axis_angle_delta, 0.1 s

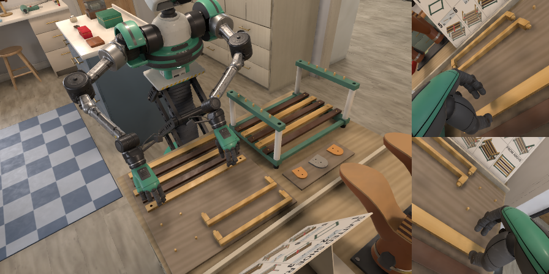R 593 -411 58, 0 1 -100, 100 -1 0, 36, tips 15 21 124, 24 73 126, 7 72 125, -10 40 66, -22 39 59. L 599 -112 60, 0 0 -100, -100 3 0, 36, tips 15 -21 124, 23 -72 126, 6 -72 125, -10 -40 66, -21 -38 59. Base. Camera 1251 -521 839, -68 35 -65, 53 84 -11

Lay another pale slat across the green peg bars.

right position: 0.0 -0.1 -0.3; rotation: 0.09 -0.66 -0.74 0.2; gripper: 3.6; thumb: 0.0 0.0 0.0; index: 0.0 0.0 0.0; middle: 0.0 0.0 0.0; ring: 0.0 0.0 0.0; little: 0.0 0.0 0.0
left position: 0.0 -0.1 -0.4; rotation: -0.94 -0.27 0.22 0.4; gripper: 3.6; thumb: -0.1 0.0 0.0; index: 0.0 0.0 0.0; middle: 0.0 0.0 0.0; ring: 0.0 0.0 0.0; little: 0.0 0.0 0.0
base: 0.0 0.0 0.0
